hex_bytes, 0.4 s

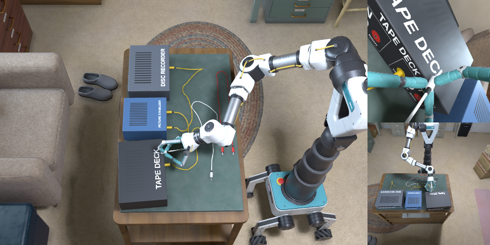R -66 1688 815, -78 63 -8, -40 -39 83, 10, tips 0 -9 166, 14 8 166, -8 5 166. Base. Camera 1785, 2 86 50, 100 -2 0

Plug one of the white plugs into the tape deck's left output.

6A574E6656EB9DE7FCFFF8008347F87D37FA8058327D87F6800800800
